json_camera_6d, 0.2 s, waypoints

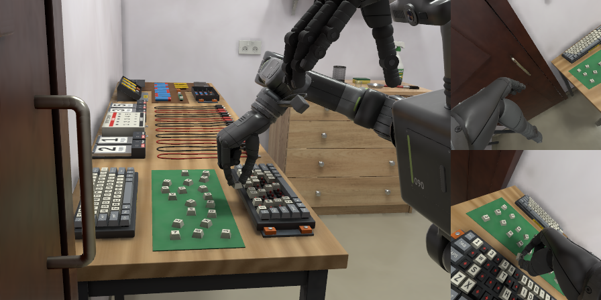R 22 58 960, -4 96 29, -96 4 -28, 2, tips 15 34 125, 16 58 126, 6 44 67, -10 41 60, -21 40 55. L 130 -81 522, -4 96 29, 99 -1 17, 96, tips 15 12 123, 21 -106 124, 4 -106 125, -13 -107 122, -28 -104 102. Base. Camera 387, 4 -96 -29
{"right": {"position": [0.022, 0.058, 0.960], "rotation": [0.283, 0.285, -0.916, -0.958, 0.043, -0.283], "gripper": 0.002, "thumb": [0.015, 0.034, 0.125], "index": [0.016, 0.058, 0.126], "middle": [0.006, 0.044, 0.067], "ring": [-0.010, 0.041, 0.060], "little": [-0.021, 0.040, 0.055]}, "left": {"position": [0.130, -0.081, 0.522], "rotation": [-0.162, -0.290, 0.943, 0.986, -0.012, 0.166], "gripper": 0.096, "thumb": [0.015, 0.012, 0.123], "index": [0.021, -0.106, 0.124], "middle": [0.004, -0.106, 0.125], "ring": [-0.013, -0.107, 0.122], "little": [-0.028, -0.104, 0.102]}, "base": [0.000, 0.000, 0.000]}

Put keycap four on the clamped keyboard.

{"right": {"position": [0.053, 0.069, 0.931], "rotation": [0.129, 0.290, -0.948, -0.991, -0.001, -0.136], "gripper": 0.000, "thumb": [0.016, 0.042, 0.123], "index": [0.017, 0.049, 0.124], "middle": [0.006, 0.044, 0.067], "ring": [-0.010, 0.041, 0.060], "little": [-0.021, 0.040, 0.055]}, "left": {"position": [0.130, -0.081, 0.521], "rotation": [-0.162, -0.290, 0.943, 0.986, -0.011, 0.166], "gripper": 0.096, "thumb": [0.015, 0.012, 0.123], "index": [0.021, -0.106, 0.124], "middle": [0.004, -0.106, 0.125], "ring": [-0.013, -0.107, 0.122], "little": [-0.028, -0.104, 0.102]}, "base": [0.000, 0.000, 0.000]}
